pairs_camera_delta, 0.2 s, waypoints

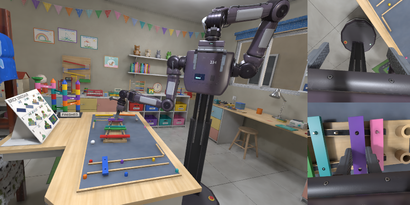R -305 128 1218, -34 93 14, -23 -22 95, 25. L 256 -163 712, -9 97 20, -91 -17 39, 110. Base. Camera 484, 10 -97 -20

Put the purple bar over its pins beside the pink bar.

R: position x=+0 y=+2 z=-1 rotation rx=-0.2 ry=+0.0 rz=+0.1 grip=-24 | L: position x=-1 y=+0 z=+1 rotation rx=+0.0 ry=+0.0 rz=+0.1 | base forward=+0 left=+0 turn_left=+0.0
